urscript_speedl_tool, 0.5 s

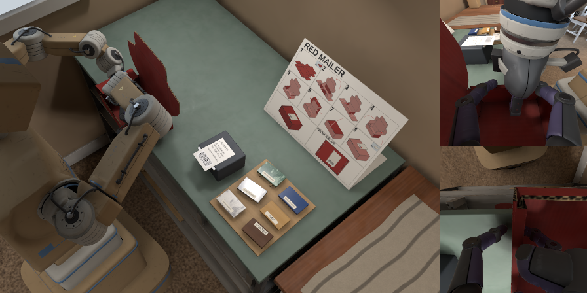R -243 1206 802, 13 99 8, -56 0 83, 22, tips 0 -19 146, 0 19 146. L -256 1126 811, 49 47 -73, -83 0 -56, 57, tips 0 37 146, 0 -37 146. Base. Camera 1985, 0 84 53, 100 0 0

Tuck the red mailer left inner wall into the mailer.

speedl(in_tool([0.001, 0.000, -0.003, 0.00, 0.00, 0.00]), a=5) # right
rq_move(240) # right
set_thumb([0.000, 0.017, 0.000]) # right
set_index([0.000, -0.013, 0.000]) # right
speedl(in_tool([-0.070, -0.003, -0.233, -0.02, -0.08, 0.67]), a=5) # left
rq_move(170) # left
set_thumb([0.000, -0.017, -0.004]) # left
set_index([0.000, 0.021, -0.002]) # left
set_base([0.000, 0.000, 0.000])
